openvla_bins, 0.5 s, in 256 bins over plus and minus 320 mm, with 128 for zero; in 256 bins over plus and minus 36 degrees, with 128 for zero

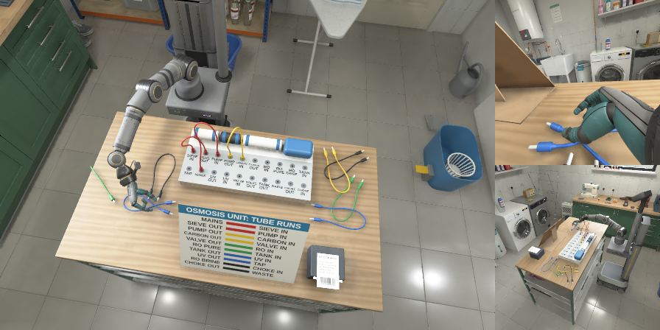R -373 154 1195, 78 45 44, -25 86 -44, 18, tips 13 18 105, 13 60 105, 6 36 62. Base. Camera 1191, 2 -45 -89

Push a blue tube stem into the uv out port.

141 135 133 129 132 156 57 128 128 128 128 128 128 128 128 128 128 128 128
